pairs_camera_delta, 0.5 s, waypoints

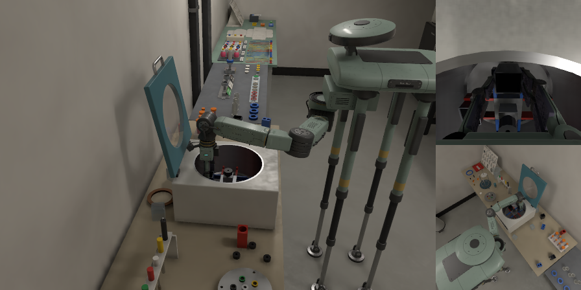R -41 122 1544, 1 86 51, 12 -51 85, 51. Base. Camera 1036, 0 -86 -52

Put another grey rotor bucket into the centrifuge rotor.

position x=+0 y=+3 z=+2 rotation rx=+0.2 ry=+0.1 rz=+0.0 grip=+14 | base forward=+0 left=+0 turn_left=+0.0
